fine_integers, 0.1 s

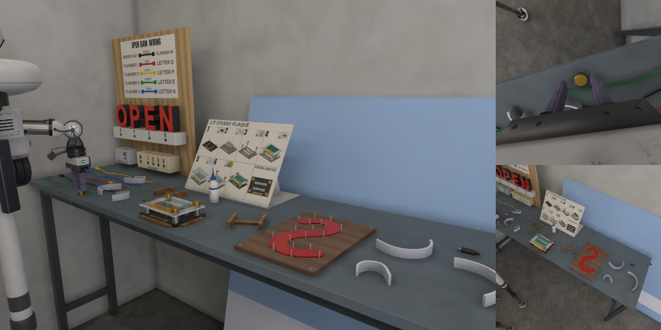R 596 116 32, 1 0 -100, 35 94 0, 44. Base. Camera -462 -1050 406, 90 39 -21, 40 -92 -2
59588,11588,3158,5539,30803,16,4378,0,0,0

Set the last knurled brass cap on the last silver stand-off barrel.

59819,11930,1958,5544,30804,11,4378,-7,-7,1
